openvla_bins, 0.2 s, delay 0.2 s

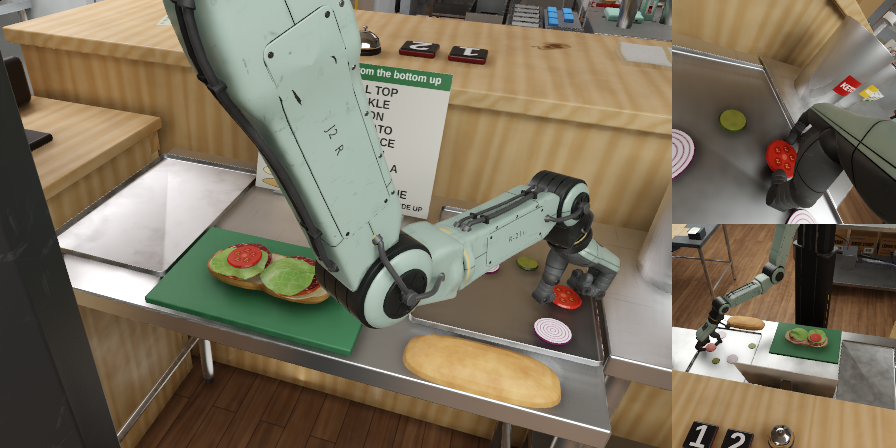R 399 131 934, -8 85 53, 92 -14 36, 30, tips 22 23 130, 22 90 131, 8 53 79, -13 50 70. Base. Camera 609, 4 -84 -54

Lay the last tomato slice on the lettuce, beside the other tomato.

122 128 126 123 127 139 58 128 128 128 128 128 128 128 127 128 128 129 129 128 128 128
